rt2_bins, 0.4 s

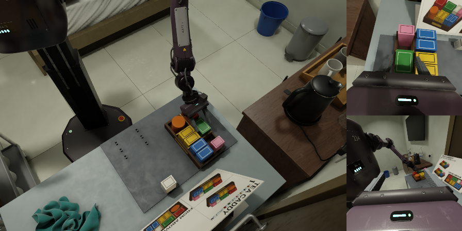R 319 -97 477, -8 99 -7, 99 8 -11, 110. L 436 552 97, 63 23 -74, 35 -94 0, 61. Base. Camera 845 272 1015, -46 16 -87, 29 96 2

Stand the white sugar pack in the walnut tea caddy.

0 128 128 128 128 128 128 0 129 126 135 128 128 128 85 128 128 128
